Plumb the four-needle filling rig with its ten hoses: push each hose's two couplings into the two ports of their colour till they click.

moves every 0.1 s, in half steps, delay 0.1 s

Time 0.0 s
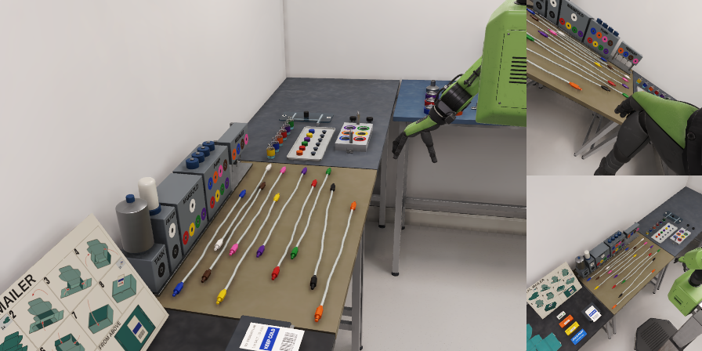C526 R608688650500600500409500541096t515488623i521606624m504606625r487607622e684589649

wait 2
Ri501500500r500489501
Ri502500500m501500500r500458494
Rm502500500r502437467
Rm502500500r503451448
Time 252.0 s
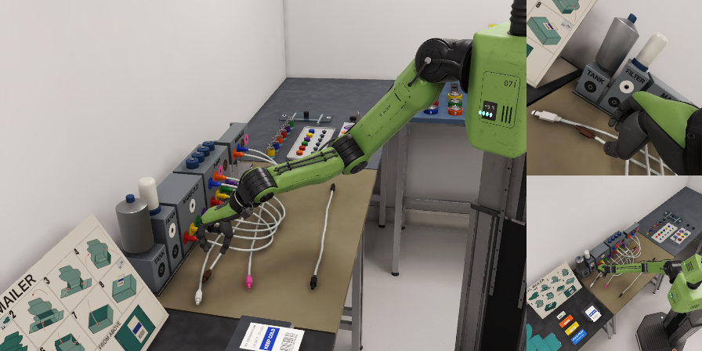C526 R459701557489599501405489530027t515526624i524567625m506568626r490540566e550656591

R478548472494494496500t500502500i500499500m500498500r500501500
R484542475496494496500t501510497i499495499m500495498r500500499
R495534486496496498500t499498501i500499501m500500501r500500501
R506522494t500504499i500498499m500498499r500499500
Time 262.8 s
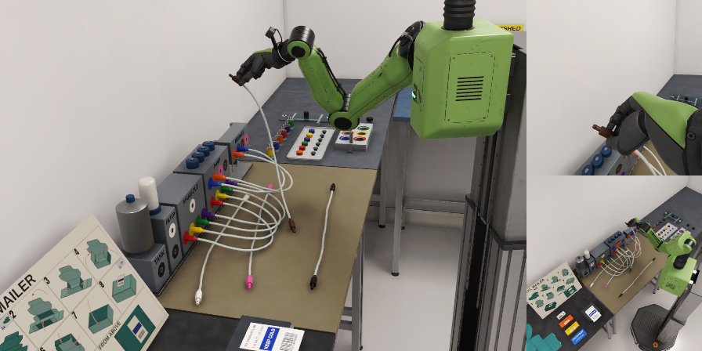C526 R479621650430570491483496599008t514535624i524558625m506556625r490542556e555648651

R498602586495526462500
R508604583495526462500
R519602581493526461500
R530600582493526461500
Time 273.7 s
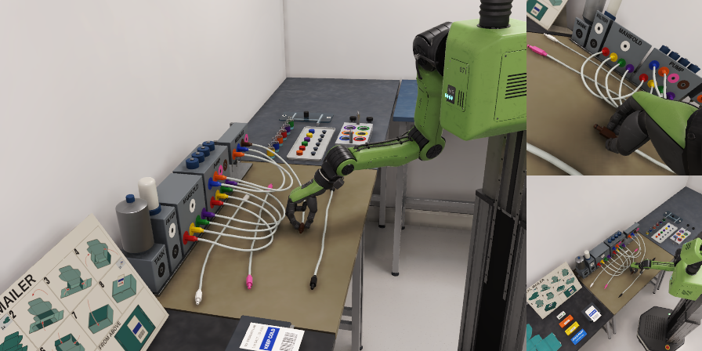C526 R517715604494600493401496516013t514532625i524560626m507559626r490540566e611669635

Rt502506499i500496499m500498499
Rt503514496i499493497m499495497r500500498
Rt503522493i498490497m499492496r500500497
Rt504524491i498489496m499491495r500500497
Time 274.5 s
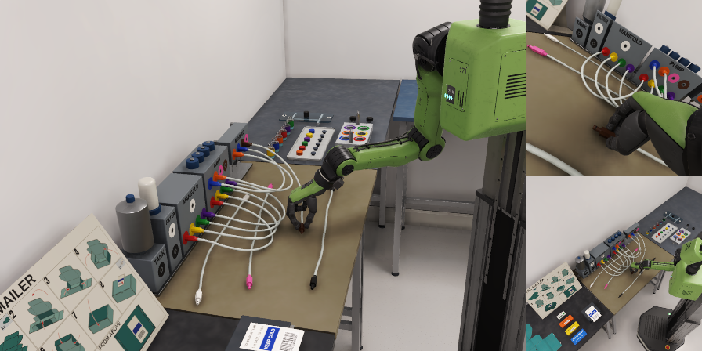C526 R517715603495600493401496516008t514534624i524557626m506556625r490540561e611669635

Ri498488495r500501497
R498500506
R491472509502504500500
R483440515502512498500r500501498
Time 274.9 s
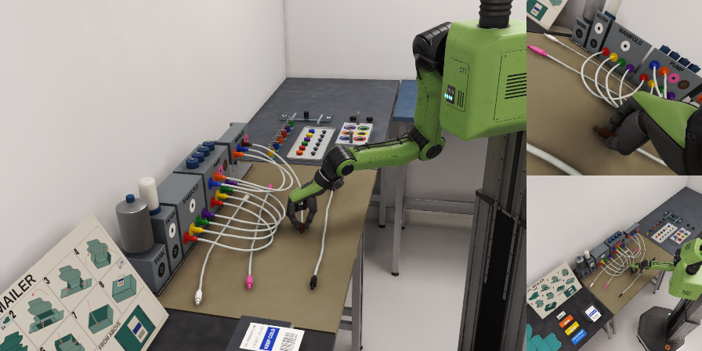C526 R517715604495600493401496516008t514534624i524557626m506556625r490541558e611669635

R468424528502530496500
R455426543500544494500
R446442552499552492500
R446458554497554492500
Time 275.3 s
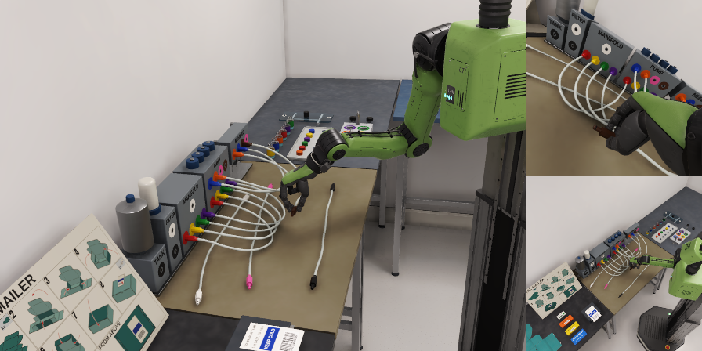C526 R511701609496600495406498535008t514534624i524557626m506556625r490542556e600667638

R450466557496554494500
R452468557496554498500
R454470557496554498500
R456472557496554498500
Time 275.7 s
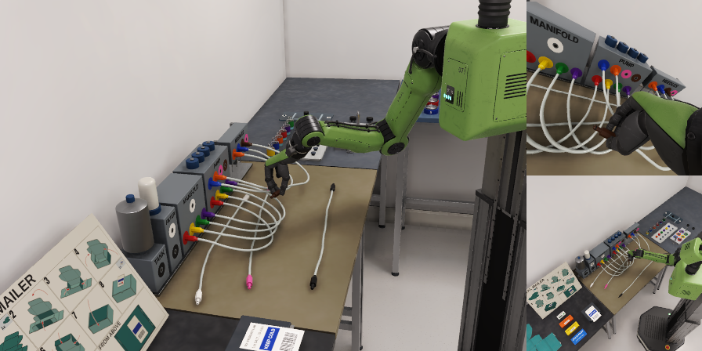C526 R500693621498600493427504569008t514534624i524557626m506556625r490542556e584664638

R456474557496554500500
R458476557496554502500
R462480558496552502500
R464482556496552502500
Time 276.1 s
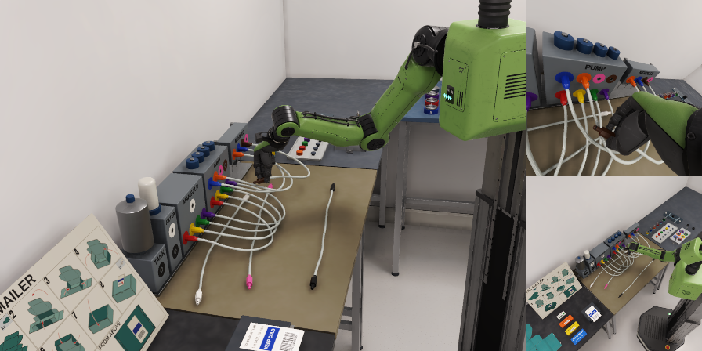C526 R490688632495599490460507591008t514534624i524557626m506556625r490542556e571659638

R466484556496554502500
R470484556496554502500
R474484554496554502500
R481484551496552502500
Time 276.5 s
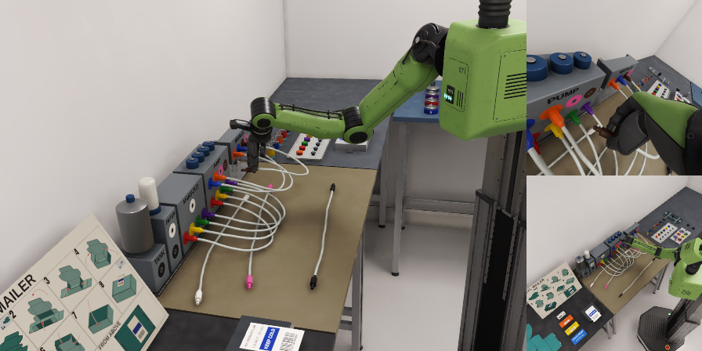C526 R482685644490599489498511599008t514534624i524557626m506556625r490542556e559653637

R487486539498542502500
R494490528498530500500
R499494516500516500500
hold
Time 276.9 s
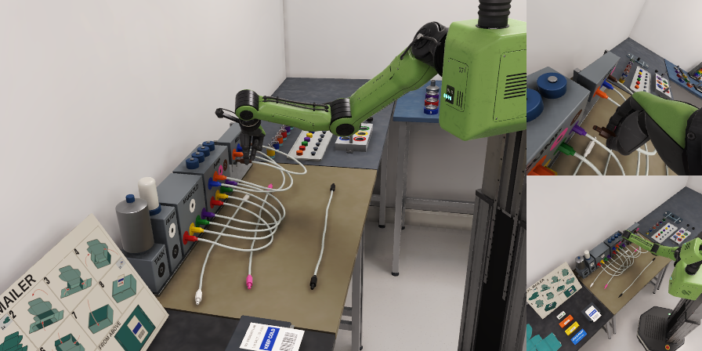C526 R479682652486599490529514595008t514534624i524557626m506556625r490542556e551646636

hold
hold
R486520505496502498500
R469538512492504497500
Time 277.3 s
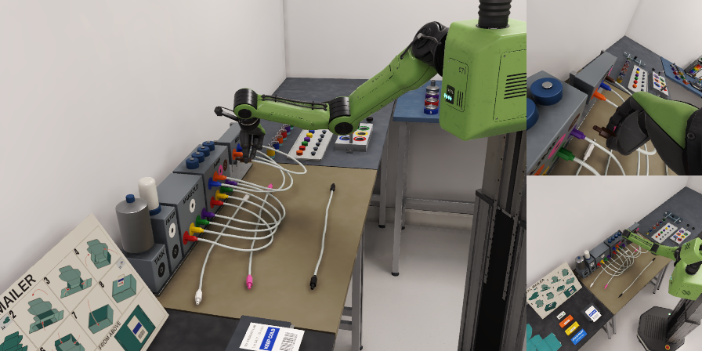C526 R479682653485599491531513594008t514534624i524557626m506556625r490542556e551646636

R461534515490502497500
R461518513490500499500
R469506510492500501500
R480500507
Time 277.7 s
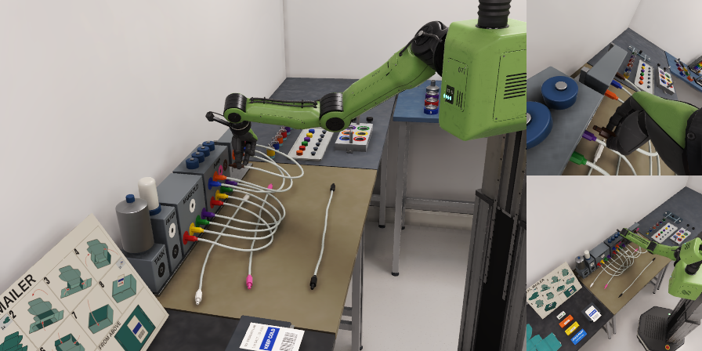C526 R472688656487598484533519592008t514534624i524557626m506556625r490542556e544640632

R490498503498500502500
R492498501
hold
hold
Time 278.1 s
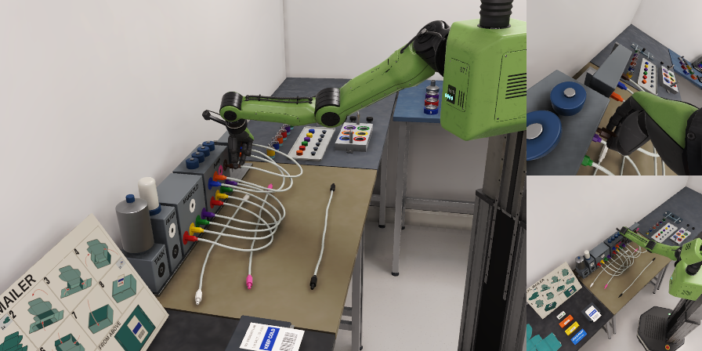C526 R470688657487597482533522592008t513534624i524557626m506556625r490542556e541637631

hold
R508498495504500500500
R521498491508500501500
R531502490508500499500
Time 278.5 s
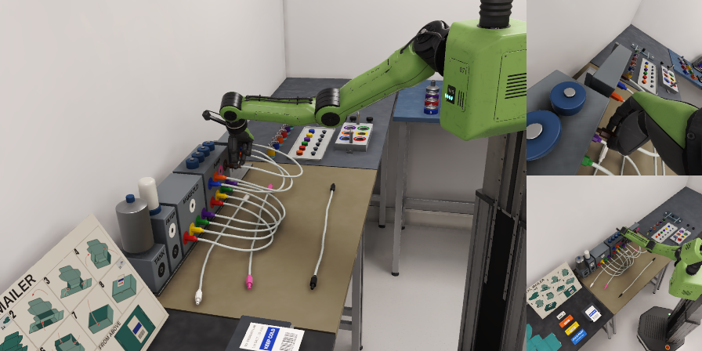C526 R470688656486597482533521592008t513534624i524557626m506556625r490542556e542638632

R531500490506500498500
R520498493
hold
hold
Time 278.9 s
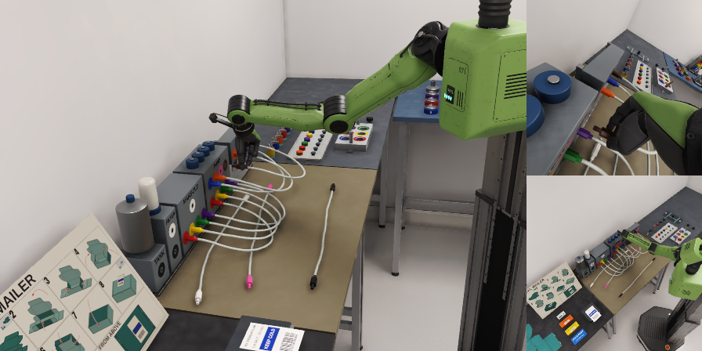C526 R475688655487598487533517593008t513534624i524557626m506556625r490542556e547644633

hold
hold
R484498503496504500500
R467498508492506501500
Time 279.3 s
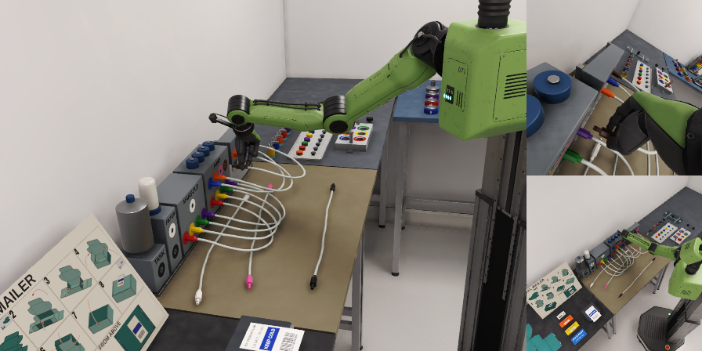C526 R475688655487598487533517593008t513534624i524557626m506556625r490542556e547644633

R465500510492504501500
R473502508494502502500
hold
hold
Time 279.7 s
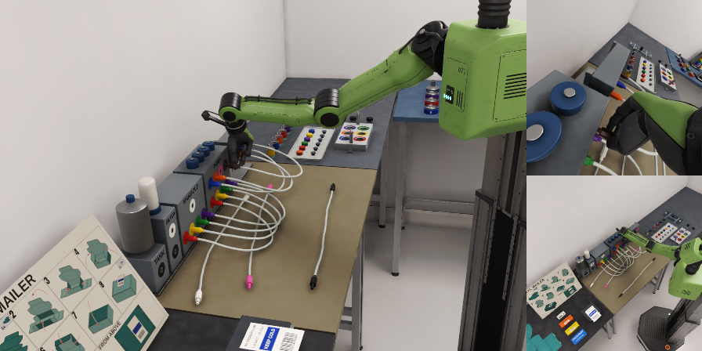C526 R469688656486597482536522591008t513534624i524557626m506556625r490542556e541637631

hold
R498500500
hold
R490496501498500502500
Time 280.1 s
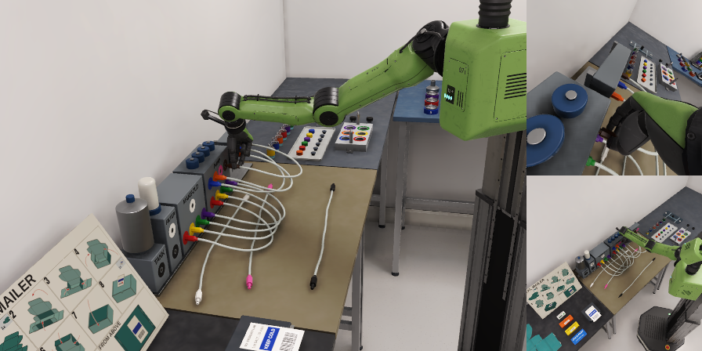C526 R469688656486597481536523590008t513534624i524557626m506556625r490542556e540637631

R484496503
R486496501498500504500
R488496501
hold
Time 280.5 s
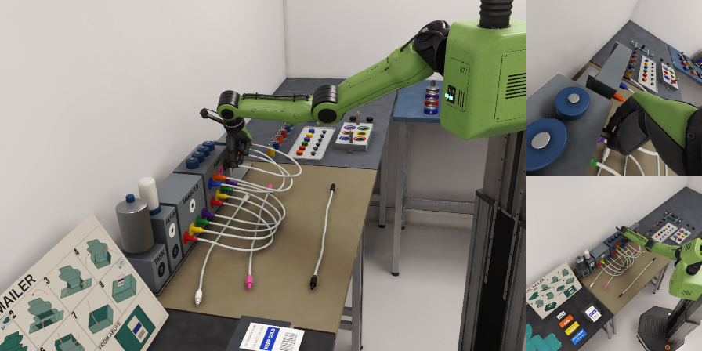C526 R467688657485597480536524590008t513534624i524557626m506556625r490542556e539635630

hold
R484496499498500504500t505528489i497485494m500487494r500501500
R474496500497498508500t508542477i495477489m499480488r500501501
R464494500497498512500t511551467i494472485m498475484
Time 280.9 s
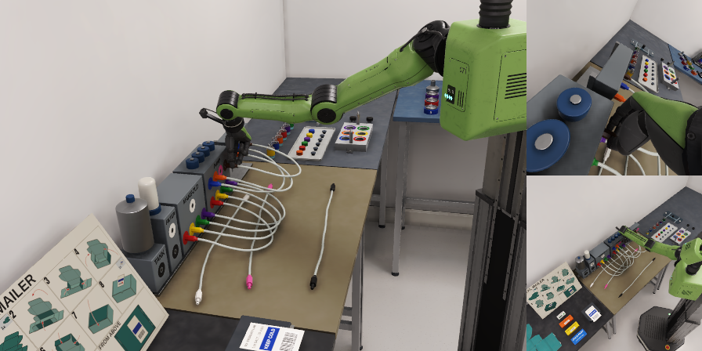C526 R467688657485597479536525590007t512534624i524557626m506556625r490542556e538634630

R458492499497498512500t511550466m498474483
R460492497t512550466i494471485r500500499
R466492496499498508500i494470484m499473483
hold
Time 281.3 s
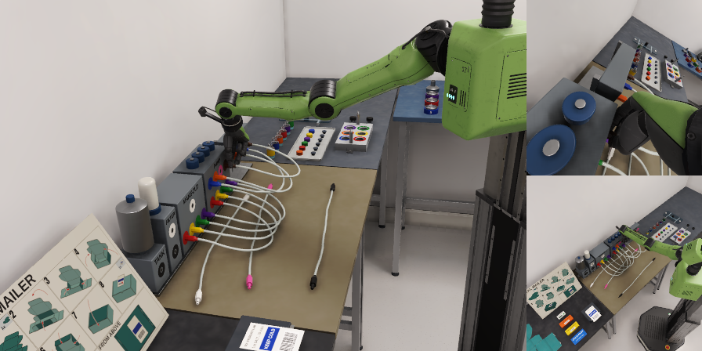C526 R465688657482596477536528589006t511536623i523558626m505557625r490543556e536631629

hold
R478496499502498504500t512549468i495470485
R486496499502498500500t510539479i496478489m500480488r500499502
R494498502500498498500t506512495i499495496m501497496r500499505
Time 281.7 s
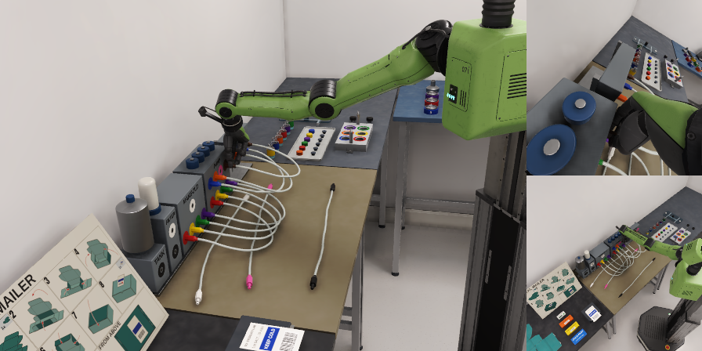C526 R465688657482596478536528589006t511537623i523558626m505557626r490543556e536632629

R500500502500498496500t504492500i500507499m501509499r500498509
R500498502t504489501i500509500m501510500r500498508
R500498504t503488502i499508500m501509501
R504500504500500500500t501494501i499504500m500504501
